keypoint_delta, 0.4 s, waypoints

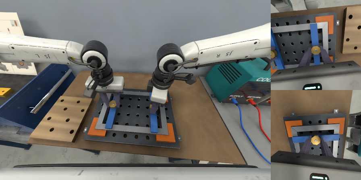R 90 389 218, 0 100 0, -28 0 -96, 38. L -110 387 233, -1 100 0, -100 -1 2, 38. Base. Head 0 50. Camera 1316, 0 77 64, 100 0 0

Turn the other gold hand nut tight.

R500500499510499526490500478 L500500502475499502526500495 B500500500
